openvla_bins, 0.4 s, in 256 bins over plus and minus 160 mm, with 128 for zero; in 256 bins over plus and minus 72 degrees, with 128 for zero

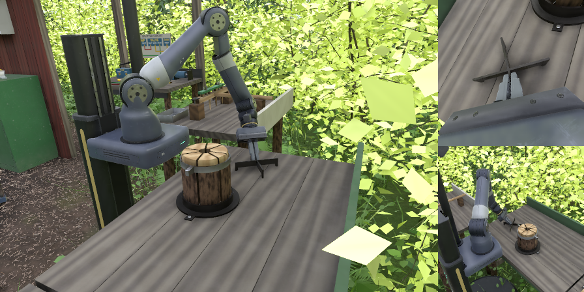R 138 47 1125, 13 94 -31, -99 9 -13, 5. Base. Camera 497, -4 -93 -37

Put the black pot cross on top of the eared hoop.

122 82 106 128 128 128 0 128 128 128
